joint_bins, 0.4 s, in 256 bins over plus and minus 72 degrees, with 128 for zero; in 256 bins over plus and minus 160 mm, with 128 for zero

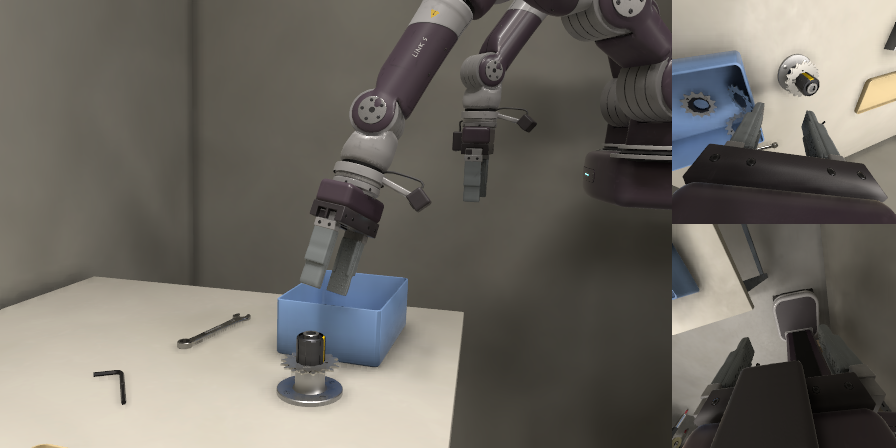R joints -42 14 37 90 0 38 42, 344 68 207, 0 0 -100, 0 -100 0, 94. L joints 35 47 17 84 -36 16 -16, 471 515 122, 18 31 -93, 21 91 35, 55. Torso joints 823. Camera 206 1208 308, 34 -93 -15, -94 -35 3

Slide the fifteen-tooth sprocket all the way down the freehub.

128 128 128 128 128 128 128 255 105 127 146 120 77 155 152 191 128
